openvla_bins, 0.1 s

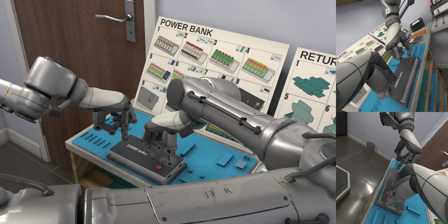R -23 113 838, -11 86 49, -78 -38 50, 3, tips 17 36 122, 19 65 124, 7 47 80, -11 43 71. L -109 59 884, 26 79 55, -95 31 1, 0, tips 22 -48 87, 19 -49 134, 6 -47 80, -11 -44 71. Base. Camera 604, 0 -85 -53

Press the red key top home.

128 129 129 128 128 128 9 128 128 128 128 128 128 128 128 128 128 128 128 128 128 128 128 128 128 0 128 128 128 128 128 128 128 128 128 128 128 128 128 128 128
